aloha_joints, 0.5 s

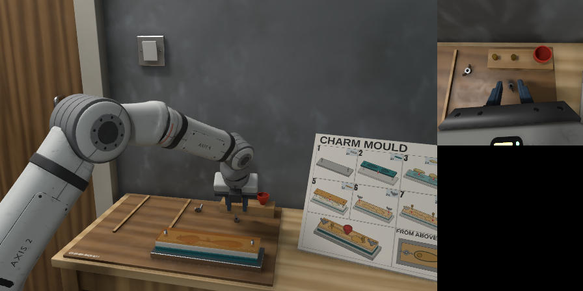R joints 1 36 78 25 43 129, 771 52 57, 41 28 -87, 57 -82 0, 32. Torso joints 321. Base. Camera 50 -509 498, 72 63 -28, 66 -75 0
[0.017, 0.637, 1.363, 0.435, 0.758, 2.257, 0.29, 0.321, 0.000, 0.000, 0.000]

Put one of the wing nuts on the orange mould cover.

[0.018, 0.664, 1.402, 0.468, 0.698, 2.212, 0.29, 0.322, 0.000, 0.000, 0.000]
